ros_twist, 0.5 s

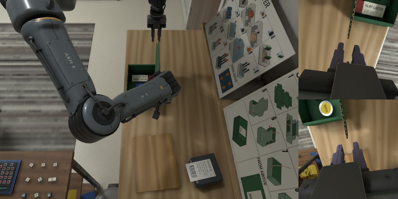R 373 -244 975, 0 26 -96, 100 0 0, 22. L 375 153 975, 0 -26 -97, -100 0 0, 22. Base. Camera 316 -733 1831, 2 51 -86, 100 -1 1

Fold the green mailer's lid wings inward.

right_twist: {linear: {x: 0.004, y: 0.079, z: -0.008}, angular: {x: 0.00, y: 0.00, z: 0.00}}
right_gripper: {position: 0.000}
left_twist: {linear: {x: 0.004, y: -0.079, z: -0.007}, angular: {x: 0.00, y: 0.00, z: 0.00}}
left_gripper: {position: 0.000}
cmd_vel: {linear: {x: 0.000, y: 0.000}, angular: {z: 0.000}}
